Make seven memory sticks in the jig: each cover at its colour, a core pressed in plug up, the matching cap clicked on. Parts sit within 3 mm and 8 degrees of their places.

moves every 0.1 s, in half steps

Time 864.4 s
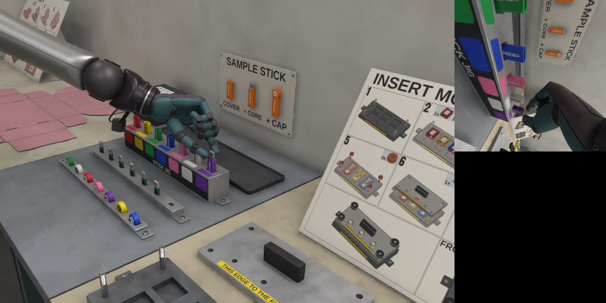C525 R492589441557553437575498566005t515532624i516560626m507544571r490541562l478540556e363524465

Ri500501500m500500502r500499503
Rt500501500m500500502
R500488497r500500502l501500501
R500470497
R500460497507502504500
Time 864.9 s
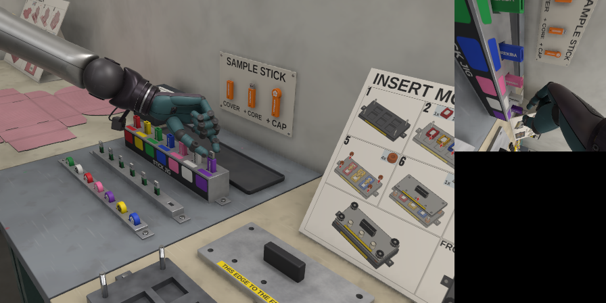C525 R492587441557553437575498566005t515532624i516561626m507543574r490540565l478540558e363523465

R501464496518502512500l500499501
R502476494531504523500
R505484491537504528500
R505486491541504529500
R506490489541504529500l501500500
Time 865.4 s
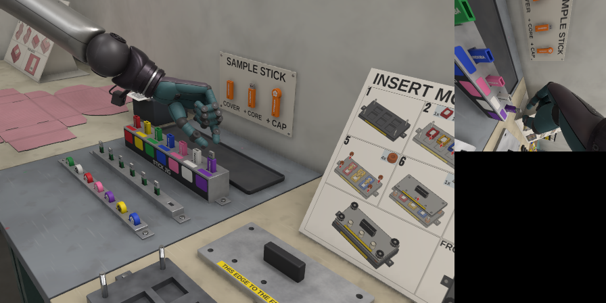C525 R492583440548569446577496564005t515532624i516561626m507543574r490540566l478539559e375498461

R506492489541504529500e603370422
R507496488541504529500e605380410
R508498491541504529500
R508498491541504529500
R508498491541504529500
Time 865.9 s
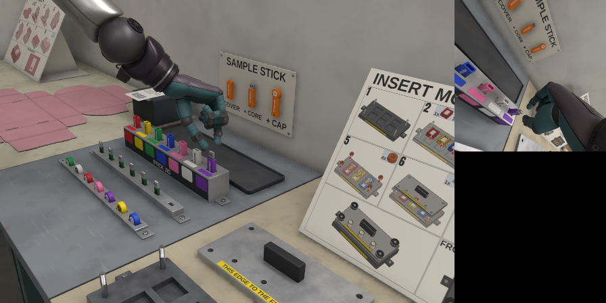C525 R492584439528591470580495560005t515532624i516561626m507543574r490540566l479539559e396474443

R506498489541504529500
R506500489541504529500
R506500489541504529500
R508498491536504525500e584478357
R506496492526502516500
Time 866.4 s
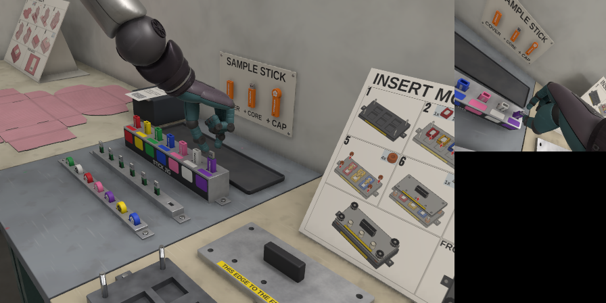C525 R493584439508600497583495555005t515532624i516561626m507543574r490540566l479539559e418462412

R501498496514502509500
R498500499
hold
R498500499502500501500
hold
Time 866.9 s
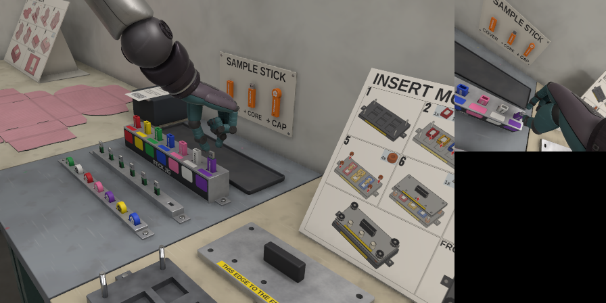C525 R493584439504600503584495555005t515532624i516561626m507543574r490540566l479539559e421462406

hold
hold
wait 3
R497500500
hold
hold
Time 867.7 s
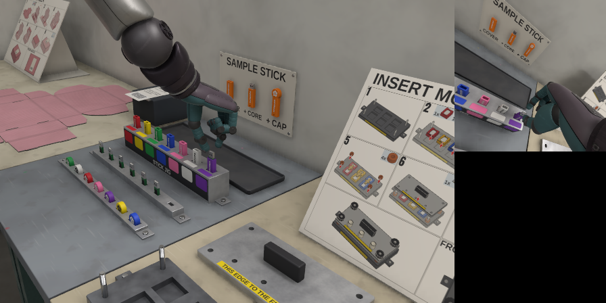C525 R493584439504600503584495555005t515532624i516561626m507543574r490540566l479539559e421462406

hold
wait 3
R498510499
R498520499t500505500i500494500
R497524500
R499518502i501493500
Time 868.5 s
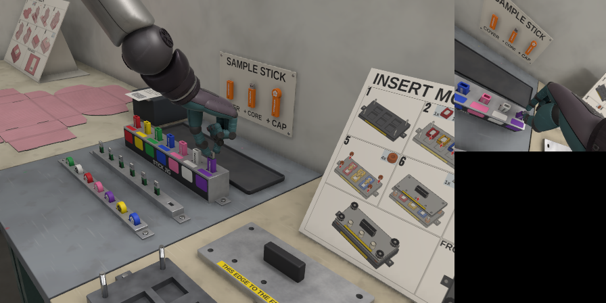C525 R493587439504600503584495555000t515536624i516557626m507543574r490540566l479539559e422464408

R498510499t500504500i501493499
Rt500504500
Rt500501500i500497499
Rt501506498i501493498m500500499r500501499l500500499
Rt501507497i501492497m500500497r500500497l500500497
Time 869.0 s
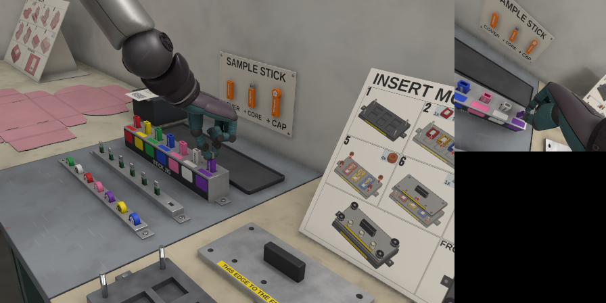C525 R493588439504600503584495555000t515537625i516553626m507543574r490540565l479539559e422465410

Rt501509497i501491497l501500497
R498504499500502500500t502516494i503485494m500500497r500500497
R498512499500506500500t504526489i505475489m500500497r500500497l501501498
R497516497500508500500t505531485i506470484m500500497l500500498
R497518497i505469483m500500497r500500497l500500498
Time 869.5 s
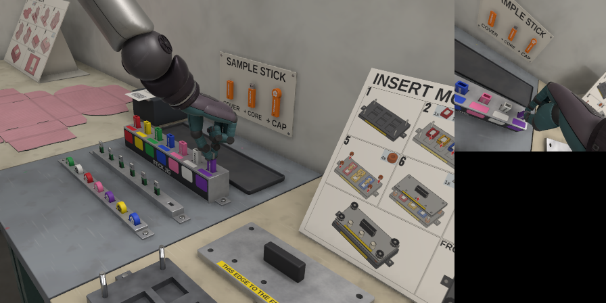C525 R493589439504600503585494552000t514539624i517551626m507543569r490540561l479539555e422465412

R495518496m500500497l500500498
Rm500500497r500501497l500501498
R495508496m500500497l500501498
R497488497
R497480497t507530486m500501498r500501499l500501499
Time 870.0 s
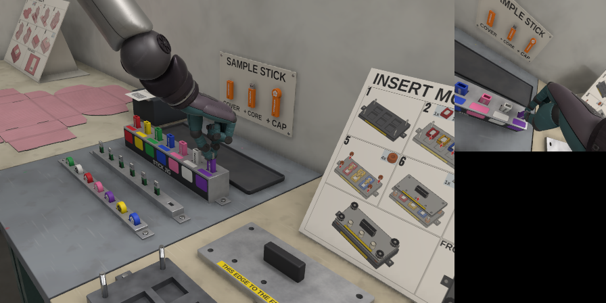C525 R493589439504600503586495551000t513539624i517551626m507544564r490541558l478540552e421465412

R500480497
hold
Rt507531485i506471484m500501499r500501499l500501499
hold
hold
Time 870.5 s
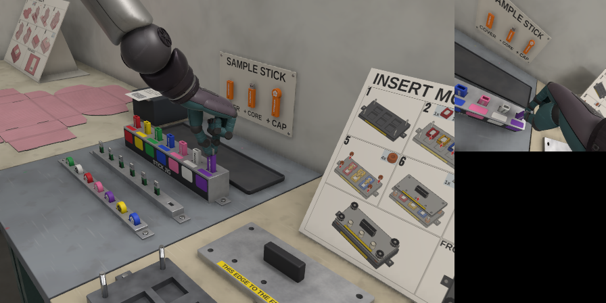C525 R493587439504600503586495551000t514539624i517551626m507545563r490542556l478542551e421464410

R497506497
R497514497t505524490i504477489r500501500
R497516497t502508497i502492497
R498512499t500499500i500501500r500499500
Rt500497500i499503500r500499500
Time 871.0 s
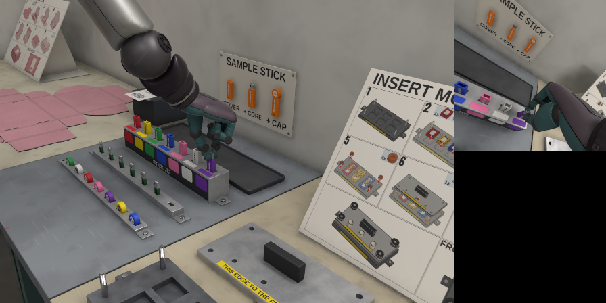C525 R493589439504600503586495551000t514537624i517553626m507545563r490542556l478542551e422465411

Rt500495500i499504500
Rt501493500i498509499m500499505r500499504l500498504
Ri498509499m500498507l500499503
Rt501499500i499505500m500499504r500499507l501498506
Rm500498504l501500503
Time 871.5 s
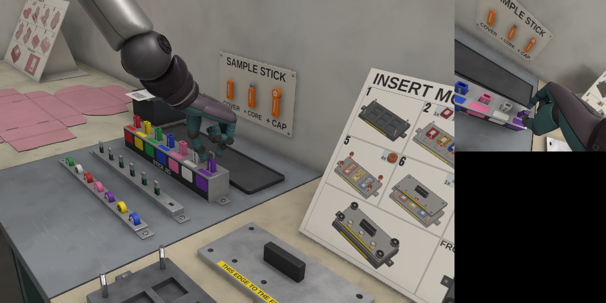C525 R493589439504600503586495551007t515531624i515562625m507544568r491540562l478540556e422465412

Rm500499504r499500504l500500503
Ri500499500l500500502
Rr500500502
Rm499501502
Rl500500501
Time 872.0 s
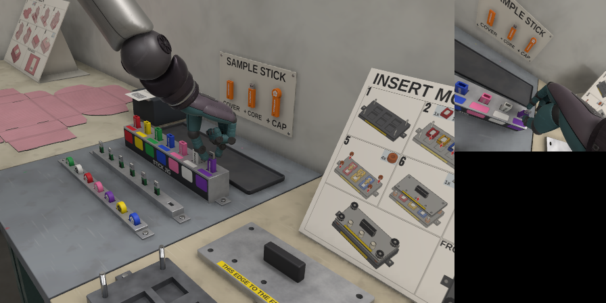C525 R493589439504600503586495551005t515532624i515561626m506543573r490540566l478540558e422465412

hold
hold
R498484499m500500501l501499501
R497466497
R484442494
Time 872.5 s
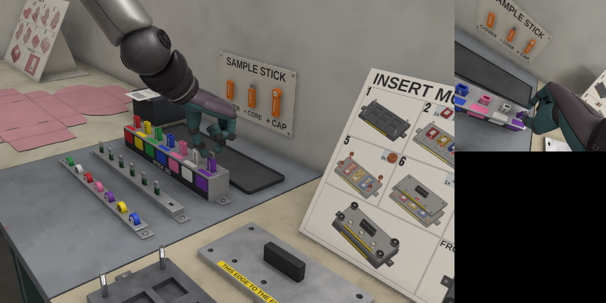C525 R493586439504600503586495551005t515532624i515561625m506543574r490540566l479539560e421464410

R466432490500498500500
R439460486500496500500
R420504481500494500500
R410546480
R414566478500496500500
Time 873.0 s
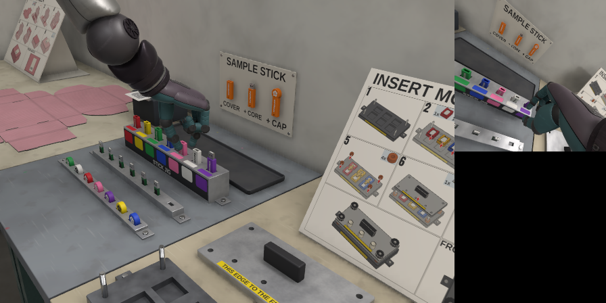C525 R479584436504600503584495554005t515532624i515561625m506543574r490540566l479539560e413457410

R420576478500496500500
R427578479500496500500
R446562484498496499500
R466540490
R484518494
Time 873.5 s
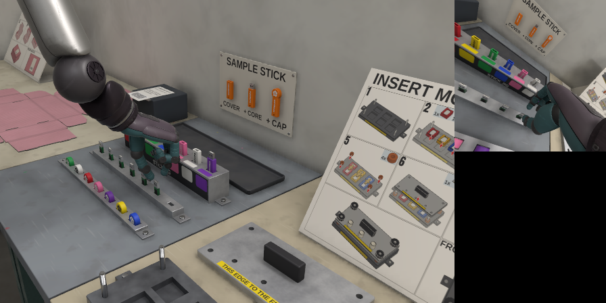C525 R468597433504600503583495556005t515532624i515561625m506543574r490540566l479539560e412466424

hold
hold
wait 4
R498510499e505514512
R498520499t500504500i501495500e509522518
R498524499e510526519
